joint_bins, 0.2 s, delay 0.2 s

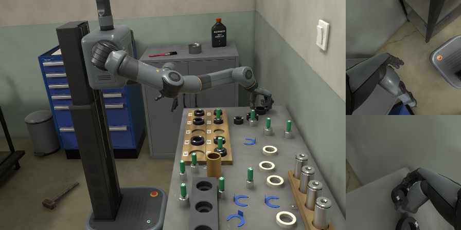R joints 61 15 -53 52 41 -51 26, 750 -11 873, 0 0 -100, 93 36 0, 52, tips 17 13 124, 27 81 124, 6 81 124, -13 40 64. L joints -32 18 -8 132 8 -100 8, 239 316 776, -62 9 -78, -78 -5 62, 96, tips 17 13 122, 29 -106 123, 6 -107 125, -18 -107 121. Torso joints 673. Base. Camera 492 -1485 1543, -10 90 -42, 99 8 -8

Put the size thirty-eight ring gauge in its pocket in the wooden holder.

126 144 129 156 128 112 139 96 128 128 128 128 128 128 128 128 128 128 128 127 128 128 128 128 128 129 128 255 128 128 128 128 128 128 128 128 128 128 128 128 129 128 128 128
